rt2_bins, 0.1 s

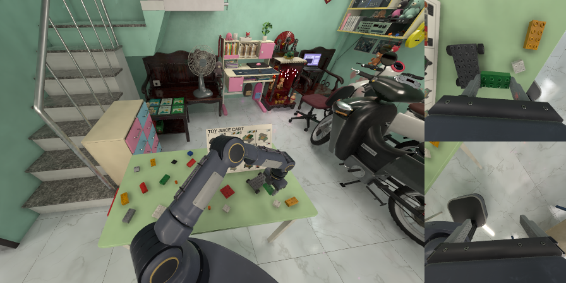R 220 -442 1015, 0 1 -100, -10 -99 -1, 110. L 535 -91 801, 0 1 -100, -69 -72 -1, 63. Base. Camera 47 32 1505, 67 30 -68, 40 -91 0

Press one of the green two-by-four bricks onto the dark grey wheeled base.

0 128 128 128 128 128 128 0 128 128 128 128 128 128 137 145 118 135
